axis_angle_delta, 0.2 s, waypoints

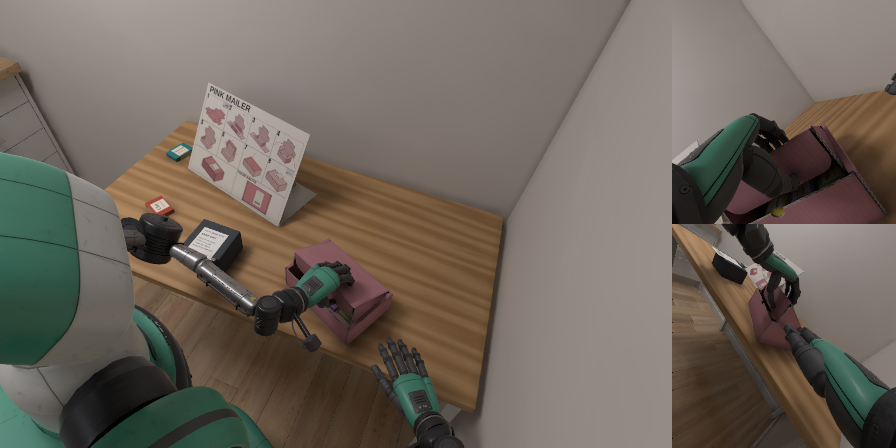R 408 -280 75, 17 30 -94, 49 80 35, 29, tips 55 104 74, 27 143 97, 4 153 102, -17 145 97, -40 123 85. L 481 -41 120, 58 -1 -81, -81 0 -58, 46, tips 15 -14 124, 21 -74 125, 4 -75 125, -13 -74 121, -28 -71 109. Base. Camera 73 -373 937, 50 45 -74, 71 -70 6

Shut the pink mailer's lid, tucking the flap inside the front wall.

right position: -0.1 0.0 0.0; rotation: 0.18 -0.05 0.98 0.7; thumb: 0.0 0.0 0.0; index: 0.0 0.0 0.0; middle: 0.0 0.0 0.0; ring: 0.0 -0.1 0.1
left position: -0.1 0.0 -0.2; rotation: 0.13 0.99 0.04 0.2; gripper: 3.1; thumb: 0.0 -0.6 0.0; index: 0.0 0.4 -0.1; middle: 0.0 0.2 0.0; ring: 0.0 0.1 0.1; little: 0.0 0.0 0.0
base: 0.0 0.0 -0.1
